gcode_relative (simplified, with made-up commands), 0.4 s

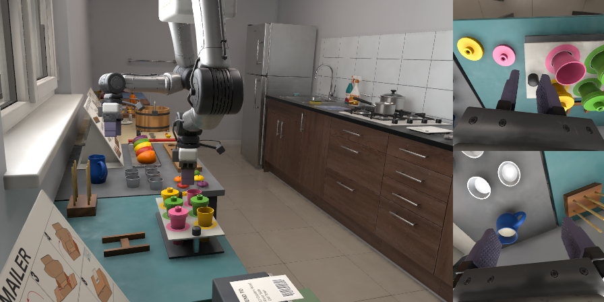R 245 -183 985, 1 15 -99, 18 97 15, 94. L 32 100 892, 0 0 -100, 22 98 0, 30. Base. Camera 265 1199 1262, -30 -92 -24, -95 30 4

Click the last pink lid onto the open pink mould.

T2 G91 G1 X2.1 Y-46.1 Z-45.4 A-0.2 B0.1 C-2.4 S29.7
